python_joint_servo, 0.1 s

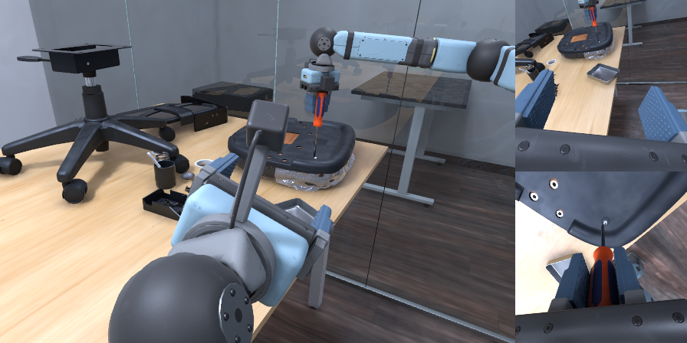R joints 96 55 -92 75 92 -92 -122, 692 -496 235, 2 0 -100, -61 -79 -1, 29. L joints 24 23 -2 127 -86 72 -49, 480 181 319, 21 -97 -7, -91 -17 -38, 94. Torso joints 189. Camera 338 455 492, 45 -79 -42, -86 -50 2
right.servo_j([1.680, 0.955, -1.613, 1.311, 1.609, -1.610, -2.124])
right.gripper.move(0.029)
left.servo_j([0.421, 0.406, -0.038, 2.223, -1.494, 1.255, -0.861])
left.gripper.move(0.094)
torso.move(0.189)

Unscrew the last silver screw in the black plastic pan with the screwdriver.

right.servo_j([1.682, 0.952, -1.616, 1.305, 1.607, -1.621, -2.129])
right.gripper.move(0.020)
left.servo_j([0.422, 0.406, -0.039, 2.223, -1.495, 1.255, -0.860])
